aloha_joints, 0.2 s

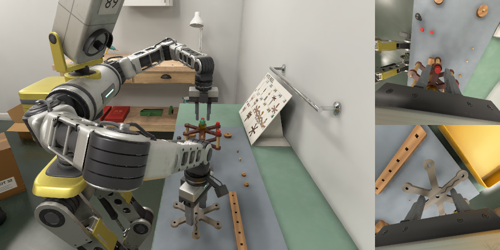R joints 104 45 -125 114 -91 63 -83, 390 -194 844, 0 0 -100, -51 -86 0, 62. L joints 109 47 -104 110 102 -86 -29, 413 186 978, 0 0 -100, 100 0 0, 33. Torso joints 387. Base. Camera 383 -717 1386, -3 90 -44, 100 3 0
[1.894, 0.825, -1.814, 1.925, 1.774, -1.495, -0.504, 0.30, 1.816, 0.782, -2.185, 1.990, -1.586, 1.103, -1.451, 0.57, 0.387, 0.000, 0.000, 0.000]

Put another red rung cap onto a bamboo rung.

[1.920, 0.846, -1.794, 1.930, 1.799, -1.531, -0.516, 0.30, 1.816, 0.782, -2.185, 1.990, -1.586, 1.103, -1.451, 0.53, 0.387, 0.000, 0.000, 0.000]
